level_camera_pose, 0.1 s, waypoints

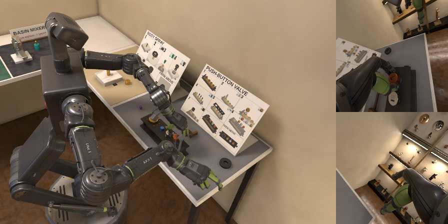R 223 910 608, 45 88 -14, 78 -47 -41, 95, tips 15 -9 124, 24 99 126, 6 103 126, -10 40 66, -21 40 59. L 111 933 875, 1 100 1, -94 0 33, 26, tips 15 -24 124, 24 -66 126, 6 -66 125, -10 -43 56, -22 -41 51. Base. Camera 1037, 5 66 75, 100 -8 0
R556727402545588486578453459095t500500500i500500500m500500500r500500500l500500500 L528733469501600501406500533026t500500500i500500500m500500500r500500500l500500500 B500500500

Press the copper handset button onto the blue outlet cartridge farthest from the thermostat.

R556727402545588486578453459096t500501500i500504499m500501500r500499500l499500500 L528737469501600501405500533012t501484496i499509498m500508497l501501501
